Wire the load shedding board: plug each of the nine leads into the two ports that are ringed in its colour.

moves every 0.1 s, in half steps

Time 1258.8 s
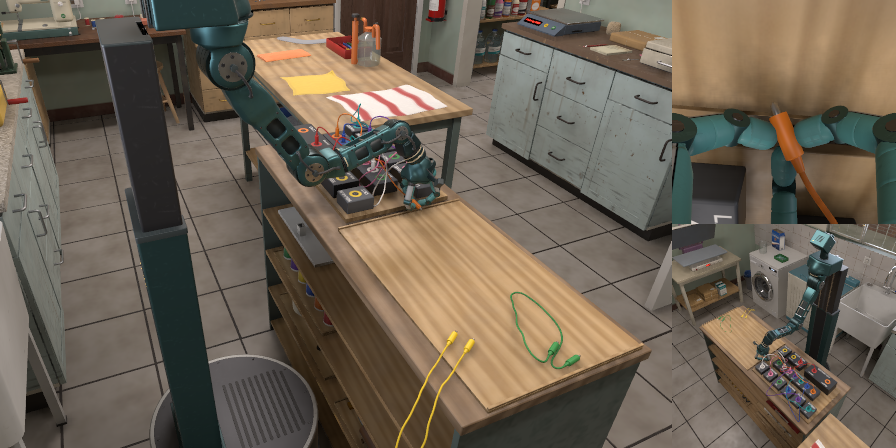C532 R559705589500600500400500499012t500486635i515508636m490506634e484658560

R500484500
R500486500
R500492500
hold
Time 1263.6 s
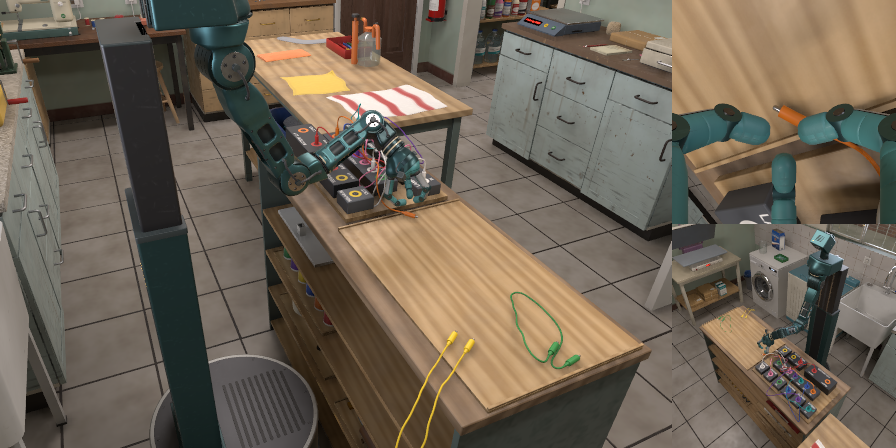C532 R553694576530595489425530559024t500480636i517510637m482510636e470665558

R481498510496510483500t500499500i499499500m501500500
Rt500502499i497498498m503498498
R500502500500500500500t500501501i501501501m500500501
Rt500501500i499499500m501499500
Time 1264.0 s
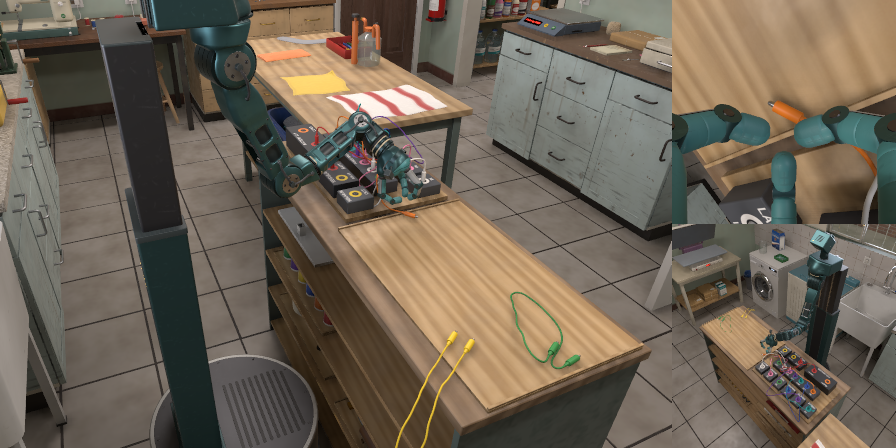C532 R551693578537592486430537561020t500480636i515509635m484509635e467666558

R500500500t500503498i497498498m503498498
R502504501t500501500i501501500m500500501
R507524503499502502500i502501501
R513546505499504502500
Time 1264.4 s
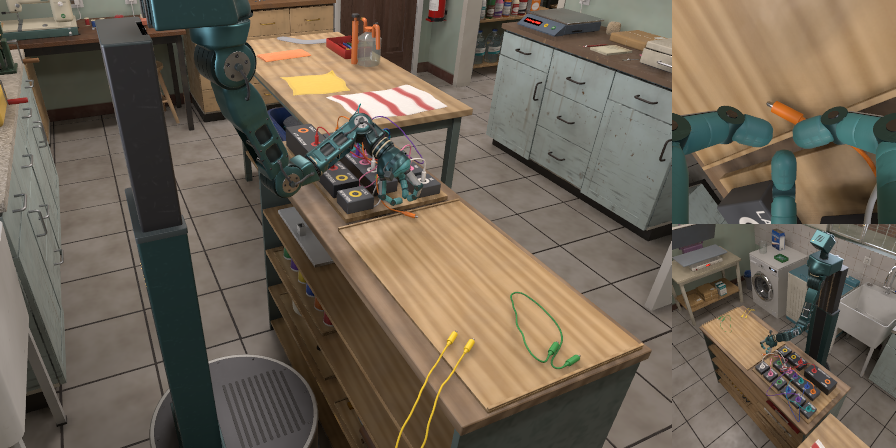C532 R551694578537592486430537561018t500482635i514508635m485509635e467666559

R509550504500504500500
R504542501
R500530500
R498518499
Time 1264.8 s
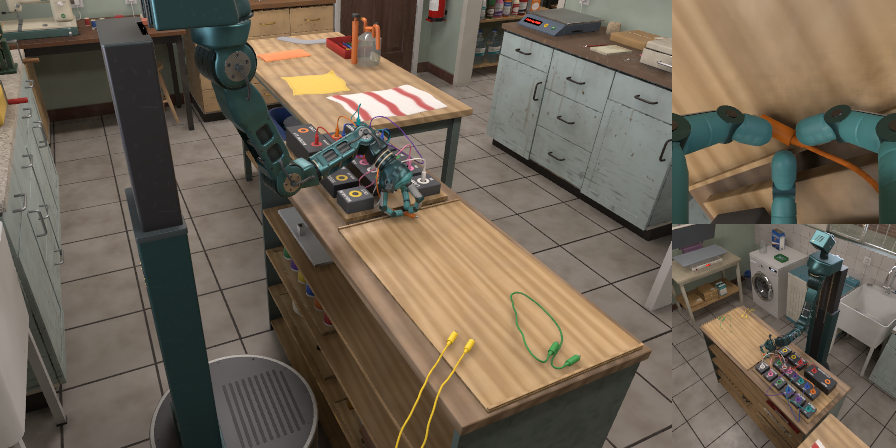C532 R553704579536592485432537563020t500481636i516509637m484509637e468666559

R498508499
hold
R500502500
Rt500505500i496497500m504497500
hold
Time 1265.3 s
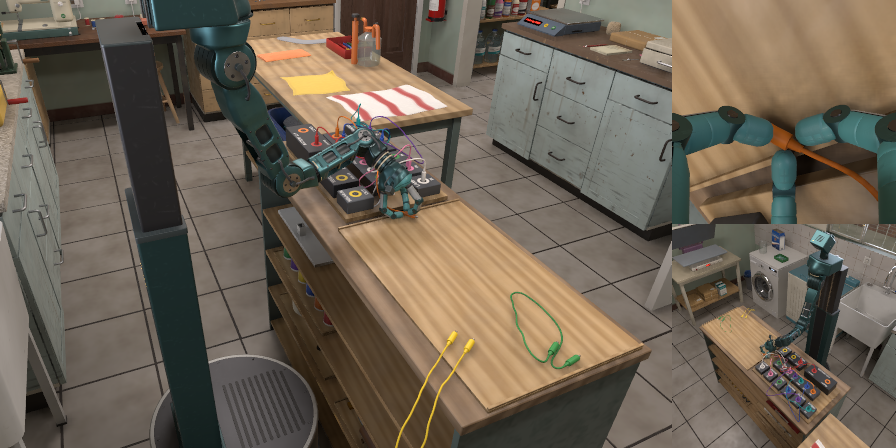C532 R553706578536592485431537563017t500484636i515509637m486508636e467666559

Rt500505500
Rt500504500i495497500m500500499
Rt500504501i495497500m499500500
hold
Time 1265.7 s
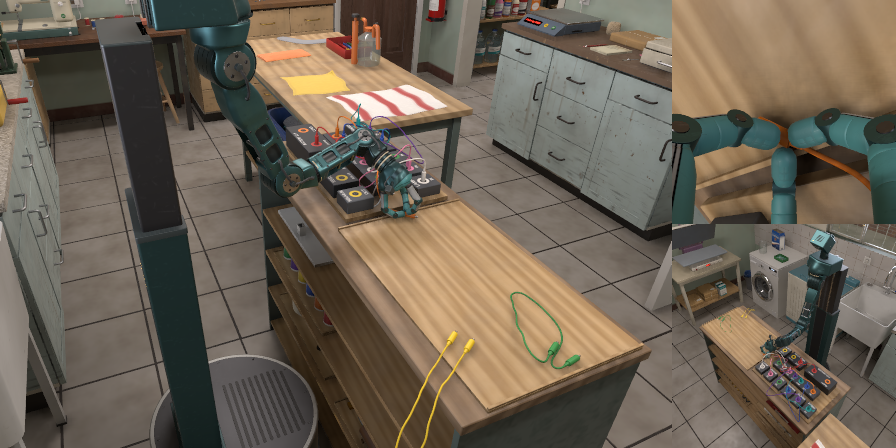C532 R553705578536592485432537563010t500488636i511506638m487508636e467666559

Rt500504500i500500499
Rt500504501
hold
Rt500503501
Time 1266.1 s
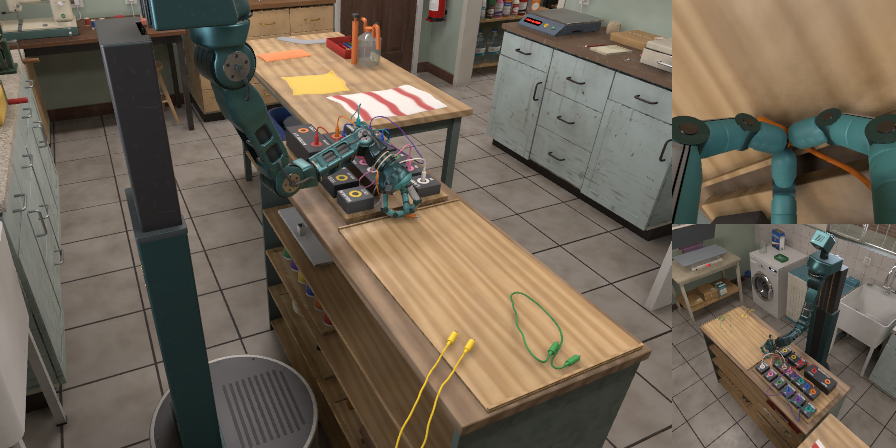C532 R553705578536592485432537563007t500493635i511506637m486508637e467666559

Rt500499501i498499499m501499499
Rt500500499i495497497m504498497
Rt500501499i493496496m506496496
hold
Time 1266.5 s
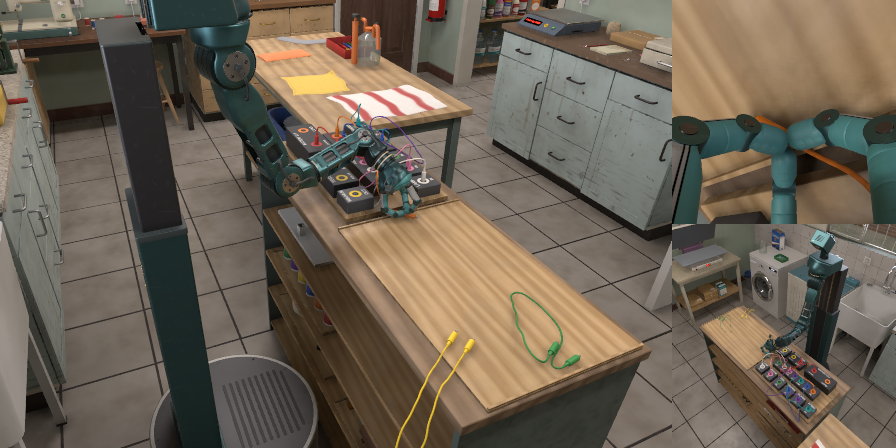C532 R552705578536592485432537563004t500494634i509505636m488507635e467666559

R502502501
R502498501i496498497m502499499
R502494501m501499500
R502488501t500501500i497498498
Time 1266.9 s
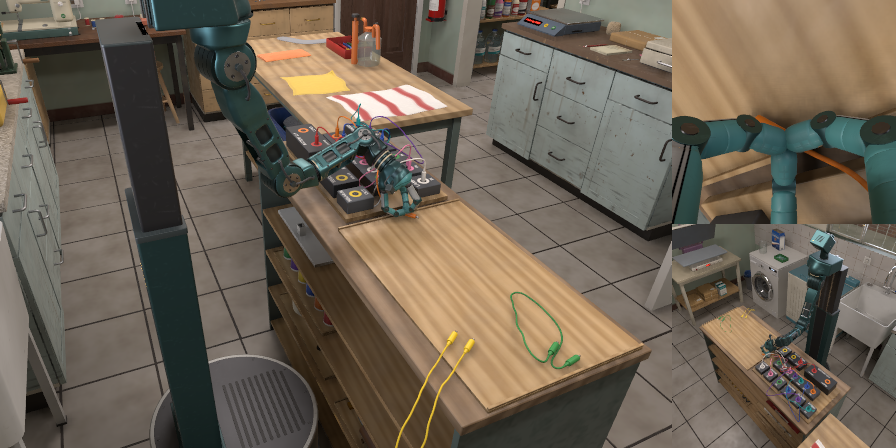C532 R553705578536592485431537563001t500494634i508505635m491505634e467666559

R504480500
R507474498t500502502i497498501m502499502
R510470495
R512466496i496498501m502499502
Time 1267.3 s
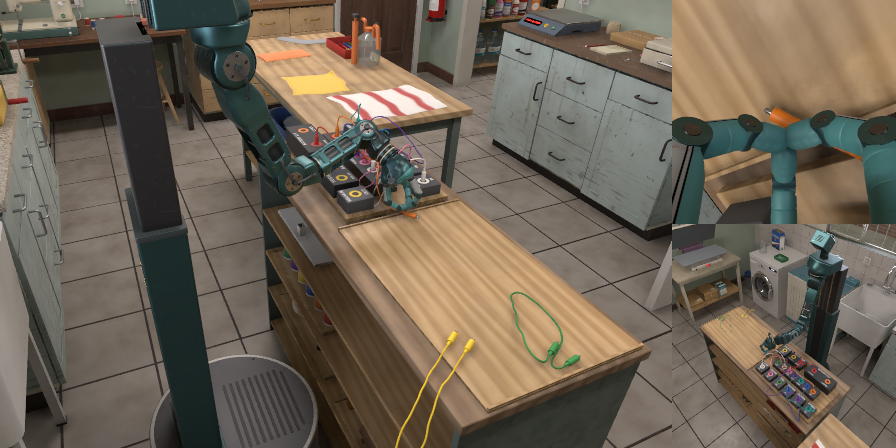C532 R554699578536592485432537563000t500494637i508505638m491505637e469665559

R511472498m504498500
R507486498m505497499
Rt500502498i496498496m502499498
Rt500504497i494497495m504498496
hold
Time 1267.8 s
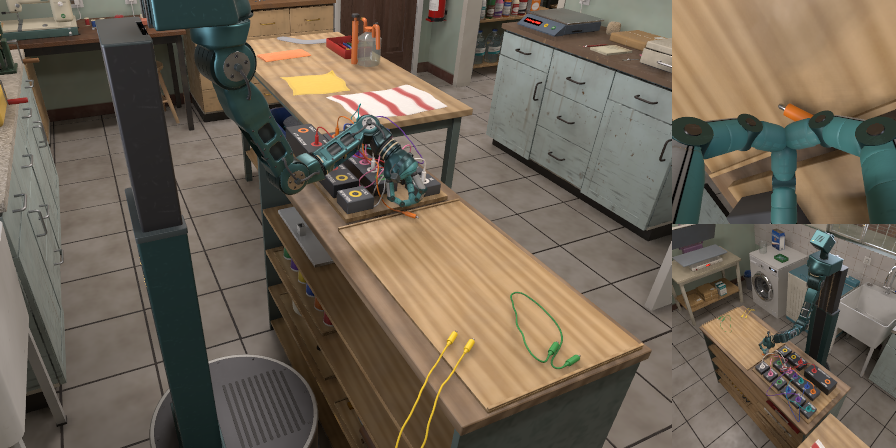C532 R556696578536592485432537563000t500494637i507504638m492505637e471664560

R487496499t500502498i496498496m502499497
R468492498t500495499i502501498m498501499
R467492498t500488500i508505498m493504500
Rt500487501i509505499m492505501
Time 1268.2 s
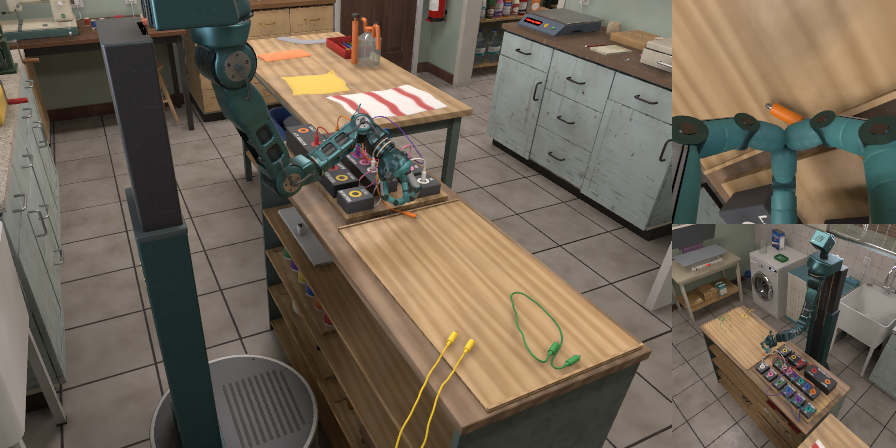C532 R551695577536592485431537563002t500492636i508505637m491505636e467666559

Rt500491500
R502500501
Rm499501500
hold
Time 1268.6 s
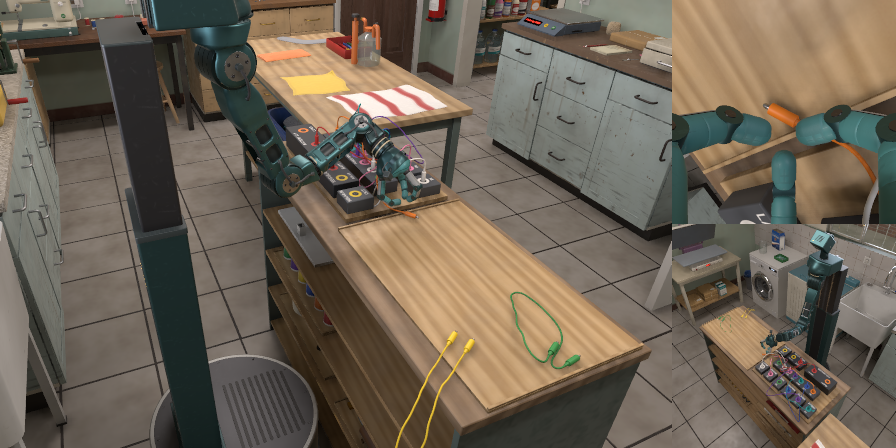C532 R550695577536592485432537563021t500481636i516509637m484509637e467666559

hold
R505514504499500497500
R516534508496500494500
R517544507
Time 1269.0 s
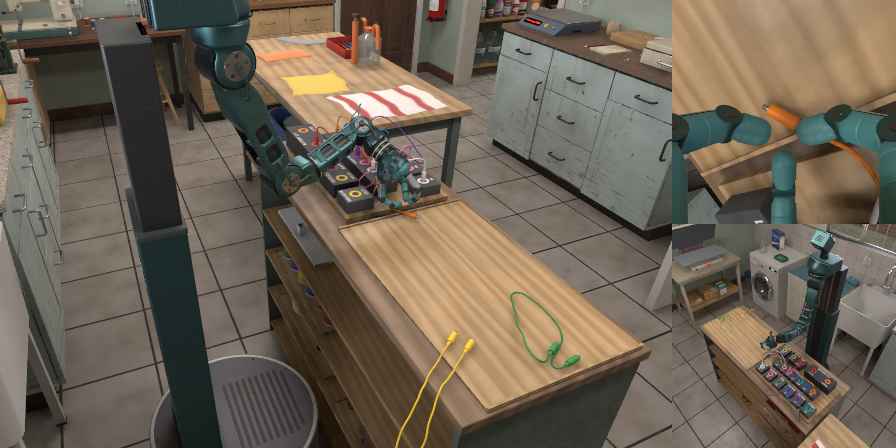C532 R552698578538591483432539562021t500481636i516509637m484509637e467666559

R509542504
R502534501
R498524499
R498512499
